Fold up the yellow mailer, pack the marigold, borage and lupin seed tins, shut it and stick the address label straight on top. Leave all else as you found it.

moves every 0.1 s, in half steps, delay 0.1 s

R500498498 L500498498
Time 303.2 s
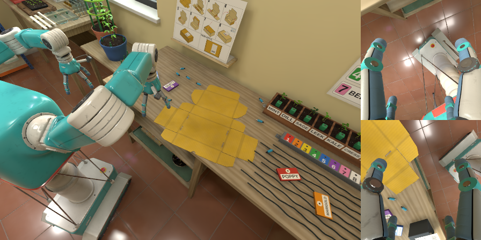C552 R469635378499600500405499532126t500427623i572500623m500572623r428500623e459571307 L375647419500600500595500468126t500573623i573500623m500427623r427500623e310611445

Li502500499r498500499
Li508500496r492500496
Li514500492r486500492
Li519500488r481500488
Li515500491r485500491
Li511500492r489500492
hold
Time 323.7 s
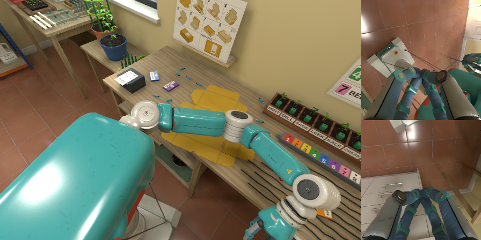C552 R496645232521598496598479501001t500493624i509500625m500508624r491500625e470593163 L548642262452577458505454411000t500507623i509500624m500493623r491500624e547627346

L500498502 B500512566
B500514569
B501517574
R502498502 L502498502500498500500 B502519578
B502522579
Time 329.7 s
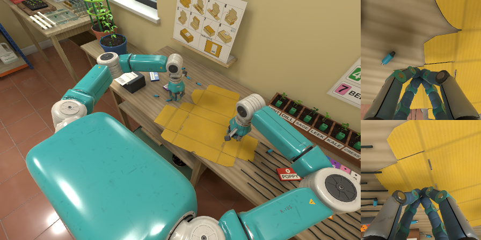C552 R560661357506599512495488599001t500493624i509500625m500508624r491500625e586609284 L494673420506600503596494528000t500507623i509500624m500493623r491500624e419624421

R590534552496474498500e488526533 L496542502
R590536550496476498500e484526541 L500534498
R584536548496476498500 L500526498
R564536537496482500500 L498516500
R543540524498488500500 L498516500i495500498r503500499
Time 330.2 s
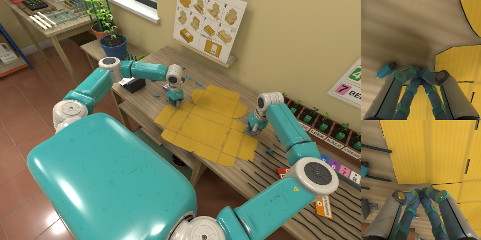C552 R584671371504600509472493596001t500493624i509500625m500508624r491500625e582616294 L493683421504600508594493533000t500507623i509500624m500493623r492500623e419629421

R521544513 Li493500497r505500499
R508542506500498498500 Li491500496r506500499
R500536502 Li489500495r507500499
R500526500 Lr507500498
R500518500i498500499 Li496500498r507500498
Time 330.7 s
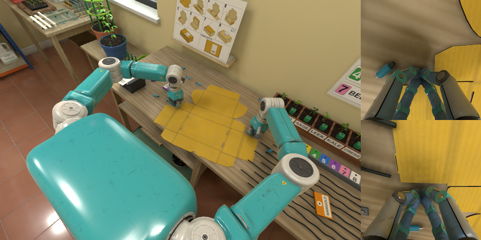C552 R590682375504600508466494594001t500493624i509500624m500508624r491500625e579623299 L493683421505600508594493533001t500507624i508500624m500493623r493500623e419629421

R502520500i497500498 Li498500499
R502522500t500501499i496500498r504500498 Li499500499r506500497
Ri494500498r506500496
Rt500501499i493500498r508500495 Lr505500496
Ri492500498r509500494
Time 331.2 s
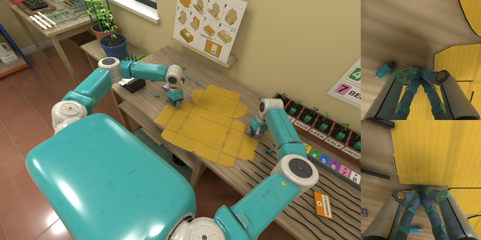C552 R590683375504600509466493594001t500493623i508500623m500508624r492500624e579623299 L493683421505600508594492533001t500508624i508500624m500493623r494500623e419629421

Rm500498499r504500498 Li497500499m500501500r504500496
R500516500m500497499r502500500 L496512504i496500499r503500498
R498512498t500500501i501500500m500499500r501500500 L496508502i495500498r501500500
R494508490498502500500 L494506500500502502500i494500498
R487504481500506500500i502500500 L492502498500506502500i493500498m500500501
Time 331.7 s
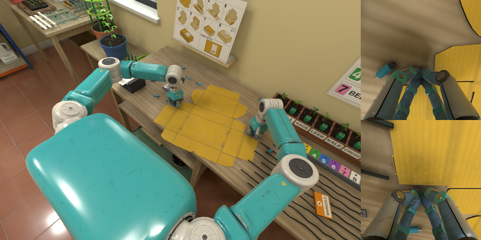C552 R590683375504600508466493594001t500493623i506500623m500508624r492500624e580623299 L493683421505600508594493533001t500508624i508500624m500493623r492500623e419629421

R479504469500508500500m500497498 L492502498498508502500
R478504463498508502500i499500500m500496497 L492502496498508502500i499500499
R476504461498510502500t500499500m500495497e516490467 L494504494500510502500r503500500
R476502461500510500500m500498499 L494504492500510502500i499500498m500500499r502500500
R476502461500510500500t500498500m500499500r502500499 L494504492500510500500r503500499
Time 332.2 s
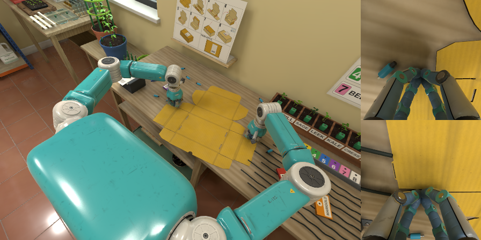C552 R585683367505600508474494596001t500493623i508500623m500507623r491500624e585621290 L492683421505600508596494526001t500508624i509500624m500493624r492500624e418628421

R478504461498510502500t500499500i498500500 L494504492500510500500i498500499r504500499
R480502463498508502500t500501500i498500500 L496502494498510500500m500501500r503500498
R483500469500506500500i498500500 L496496494498508502500
R489492479500506500500i498500500 L496484496r503500498
R493480488 L502470496498504500500r502500499
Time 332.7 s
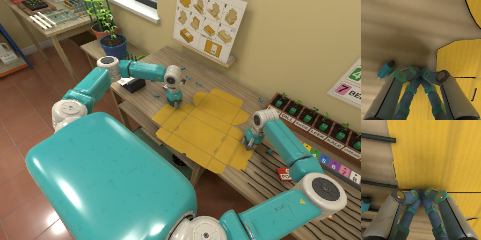C552 R581683359505600508480493598002t500493623i507500623m500508624r491500624e587620283 L492683420505600507598494519002t500508624i509500624m500492623r493500623e417628421

R490466492500504500500i498500499 L513462487490510496500r501500500
R480460491500506500500i498500499 L523462469478518489500
R457460480502516500500i499500499 L539468444461530480500
R434464465504524500500 L552474424449540472500
R416466456506530500500e505474478 L560476417446544465500
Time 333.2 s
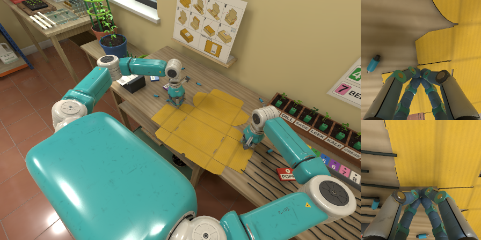C552 R573674354506600508490493599002t500492624i508500624m500508624r491500624e588615279 L499675410515597483599485503003t500508624i509500624m500492624r492500624e420630421

R408466454506532502500 L558478419448542462500
R406468452506534502500 L545482436460532464500
R412468454506532502500 L530488457473520475500
R430476465504524502500 L515492477487510487500
R453484476502516502500
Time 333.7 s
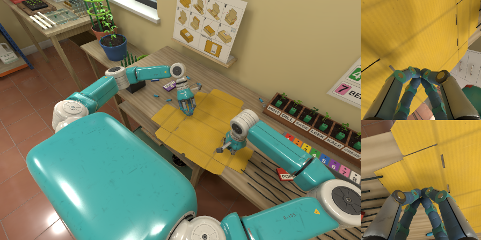C552 R550666342508599512519487597002t500492624i508500624m500508624r491500624e588609277 L512670392529577444588455485003t500508624i509500624m500492624r492500624e425640418

R476490489500510502500
R492496496 L498500498500500500500
hold
hold
R482502499506498498500t500497498i521500506m500505496r479500506 L509502488
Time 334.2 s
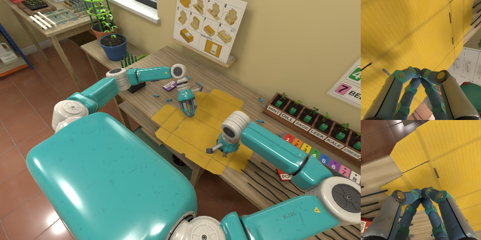C552 R546665340508599511525487596002t500492624i508500624m500508624r491500624e588609278 L512670392530577443588455485003t500508624i509500624m500492624r492500624e425640418

R460508498512496497500t500486492i568500498m500520489r432500498 L519508479
R434518497518496495500t500483488i583500485r421500488 L530516465
R414524496524494493500t500484491i561500483m500516492 L536524458
R402526493526492491500i530500485m500507496r470500486 L530528465
R404526493526494491500t500496499i511500492r488500492e464526582 L517526479
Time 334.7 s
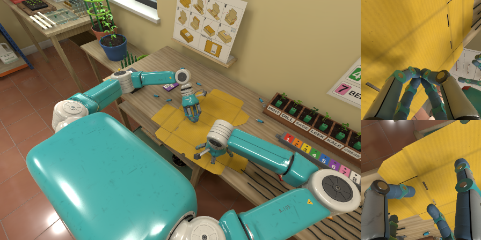C552 R533669340511596525521473594033t500477613i580500620m500524613r421500621e586612285 L518674385529577443588455484003t500508624i509500624m500492624r492500624e431642415

R426520497520496493500t500500498i510500492r490500492e465522570 L506520492
R452514498512498497500t500500499i508500494e472518549 L500514496
R466512498510498496500t500499500e476524537 L498510498
R464514498508496496500t500499500e479594527 L498510498
R468514498508498496500e473648513 L500510500
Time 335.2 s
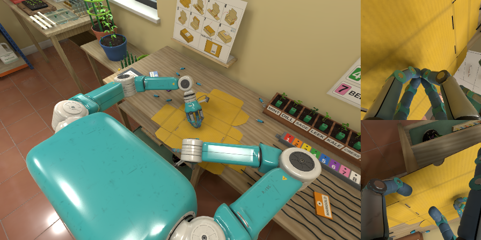C552 R515675339516589542514456589039t500473612i597500608m500527611r405500609e576625303 L521680383530577443588455485003t500508624i509500624m500492624r492500624e433645413

R478522499506500498500e476600507 L500516498
R482530503504500498500e485522513 L498516500
R486534505e491494514 L498512500i498500499
R492532506e494502508 L498514500i497500499m500502499
R496522504
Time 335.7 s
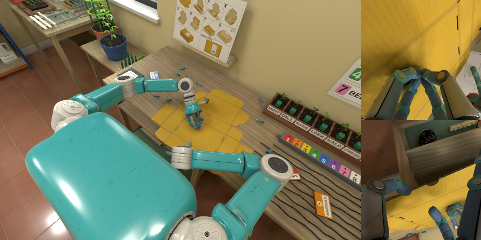C552 R509682340517587545513452587040t500473611i597500608m500527611r404500609e572637306 L521683383530576443587454485002t500508624i507500623m500493623r491500624e433647413

R498514502 Li497500500
R500506502
hold
hold
hold
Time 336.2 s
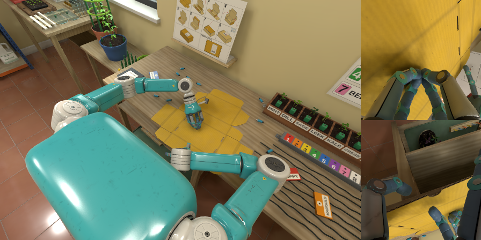C552 R509686341517588545513452587040t500473611i597500608m500527611r404500609e572639306 L521683383530576443587454485001t500508624i506500623m500493623r491500624e433647413

hold
hold
hold
hold
R506498506 L498514498
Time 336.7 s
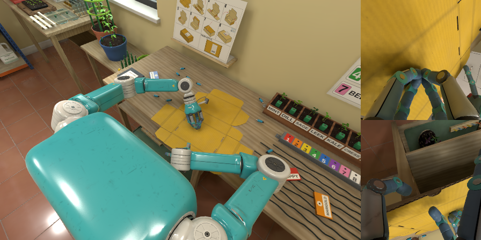C552 R509686341517588545513452587040t500473611i597500608m500527611r404500609e572639306 L521683383530576443587454485001t500508624i506500623m500493623r491500624e433647413

R511498515502500498500 L498516498
R515496521504502496500
R517494523504502496500 L498518498
R513486517504500498500
R508478510504500498500t500501500
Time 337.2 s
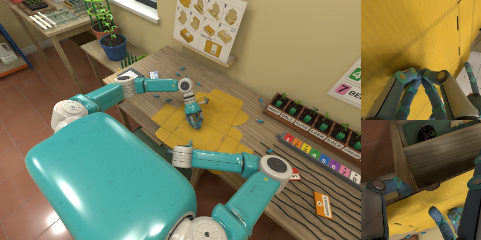C552 R512685345519586547513450586040t500473611i597500608m500527611r404500609e573637305 L521683383530576443587454485001t500508624i506500623m500494623r491500624e433647413

R504474506506500496500
R502474504506502496500
R504472504506502498500t500503498
R504468506506500498500t500505498
R508464508t500506497
